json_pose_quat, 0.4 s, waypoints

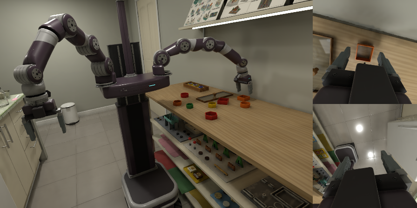R 426 -469 189, 0 0 -100, 0 -100 0, 94. L 233 758 67, -1 24 -97, 100 6 0, 85. Base. Camera 1149 -304 478, -88 34 -33, 39 91 -10
{"right": {"position": [0.426, -0.469, 0.189], "rotation": [0.000, -1.000, 0.000, 0.001], "gripper": 0.094}, "left": {"position": [0.233, 0.758, 0.067], "rotation": [0.087, -0.680, -0.723, -0.083], "gripper": 0.085}, "base": [0.000, 0.000, 0.000]}

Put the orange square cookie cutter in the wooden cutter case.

{"right": {"rotation": [0.001, -1.000, 0.000, 0.001]}, "left": {"position": [0.233, 0.753, 0.036], "gripper": 0.075}}
